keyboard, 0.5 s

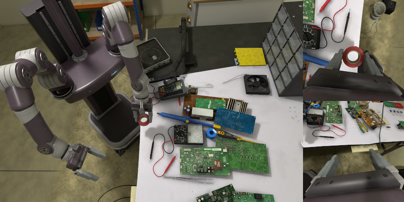R -304 866 197, 73 63 -26, -7 -30 -95, 94. L -124 922 438, -4 94 -34, -99 0 10, 61. Camera 1777, -8 86 50, 100 9 0

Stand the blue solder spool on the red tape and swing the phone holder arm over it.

L> d17 r3 w10 q3 x10
